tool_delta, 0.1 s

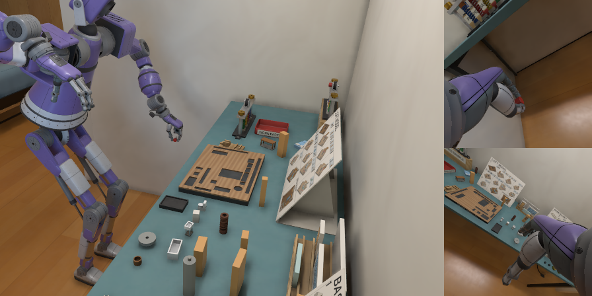R -407 398 980, 0 100 0, 96 0 -26, 96, tips 15 -12 123, 21 106 124, 4 106 125, -13 107 122. L -202 893 1743, 0 100 -1, -99 0 11, 6, tips 16 -32 124, 15 -62 125, 7 -45 62, -10 -43 55. Base. Camera 1552, 3 47 88, 100 -6 0

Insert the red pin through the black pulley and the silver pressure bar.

R500500500t500500500r500500500 L501495481500500514494t501486495i502513496m500500500r500500500
